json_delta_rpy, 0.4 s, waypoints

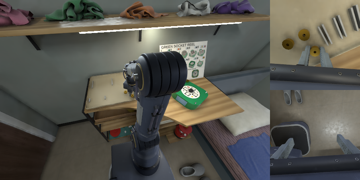R 328 -348 842, 0 0 -100, 0 -100 0, 110. L 54 496 798, 0 0 -100, 84 -55 0, 24. Base. Head 78 47. Camera -13 78 1309, 14 67 -73, 98 -20 0

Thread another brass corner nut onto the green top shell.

{"right": {"position": {"x": 0.2, "y": 0.0, "z": -0.1}}, "left": {"position": {"x": 2.1, "y": -1.2, "z": 16.6}, "rotation": {"roll": 0.1, "pitch": 0.0, "yaw": 0.0}, "grip": 0.00}, "base": {"forward": 0.1, "left": 0.0, "turn_left": 0.0}, "head": {"pan": -0.1, "tilt": 0.0}}
